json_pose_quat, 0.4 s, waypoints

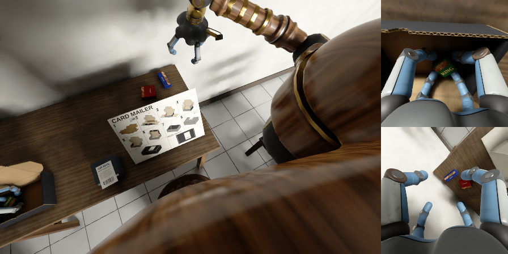R 658 -320 1168, 37 -3 -93, 5 100 -1, 112, tips 0 -66 179, 66 0 179, 0 66 179, -66 0 179. L 488 734 830, 13 -6 -99, -69 72 -13, 59, tips 0 40 178, 39 0 178, 0 -39 178, -39 0 178. Base. Camera 89 -27 1682, 37 -20 -91, -47 -88 0
{"right": {"position": [0.658, -0.320, 1.168], "rotation": [0.189, 0.024, 0.982, -0.011], "gripper": 0.112, "thumb": [0.000, -0.066, 0.179], "index": [0.066, 0.000, 0.179], "middle": [0.000, 0.066, 0.179], "ring": [-0.066, 0.000, 0.179]}, "left": {"position": [0.488, 0.734, 0.830], "rotation": [0.050, -0.374, 0.925, -0.050], "gripper": 0.059, "thumb": [0.000, 0.040, 0.178], "index": [0.039, 0.000, 0.178], "middle": [0.000, -0.039, 0.178], "ring": [-0.039, 0.000, 0.178]}, "base": [0.000, 0.000, 0.000]}

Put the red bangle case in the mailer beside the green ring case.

{"right": {"gripper": 0.113}, "left": {"position": [0.488, 0.734, 0.834], "gripper": 0.062, "thumb": [0.000, 0.042, 0.179], "index": [0.040, 0.000, 0.178], "middle": [0.000, -0.040, 0.178], "ring": [-0.040, 0.000, 0.178]}}
